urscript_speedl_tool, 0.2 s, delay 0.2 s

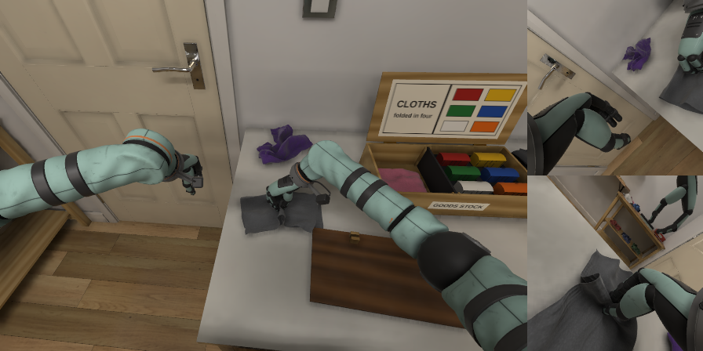R 34 551 398, 0 100 0, -100 0 9, 0, tips 12 29 105, 19 40 105, 7 41 105. L -171 442 385, 0 100 -1, -11 -1 -99, 23, tips 13 -22 105, 18 -57 106, 4 -57 106. Base. Head 5 38. Camera 564, -1 73 68, 100 1 0

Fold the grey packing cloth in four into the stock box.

speedl(in_tool([-0.001, 0.002, -0.068, 0.00, 0.00, 0.00]), a=5) # right
rq_move(255) # right
set_thumb([0.000, 0.000, 0.000]) # right
set_index([0.000, 0.000, 0.000]) # right
set_middle([0.000, 0.000, 0.000]) # right
speedl(in_tool([0.000, 0.000, 0.000, 0.00, 0.00, 0.00]), a=5) # left
rq_move(184) # left
set_thumb([0.000, 0.000, 0.000]) # left
set_index([0.000, 0.000, 0.000]) # left
set_middle([0.000, 0.000, 0.000]) # left
set_base([0.000, 0.000, 0.00])
set_head([0.00, 0.00])
